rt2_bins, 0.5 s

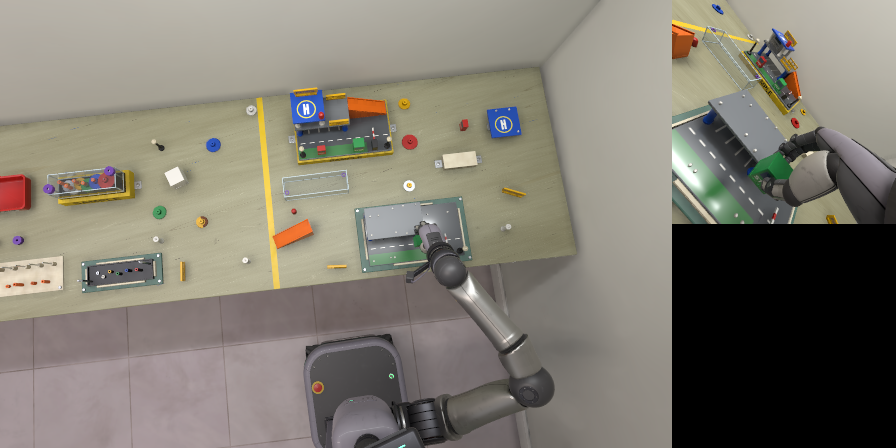R 521 -224 136, 0 1 -100, 100 2 0, 23, tips 14 21 105, 20 57 105, 6 57 105, -8 36 46. Base. Camera 405 18 1319, 16 -2 -99, -15 -99 0

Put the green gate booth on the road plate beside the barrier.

0 111 102 84 127 128 122 227 128 128 128 128 128 128 128 128 128 128 128 128 128 128 128
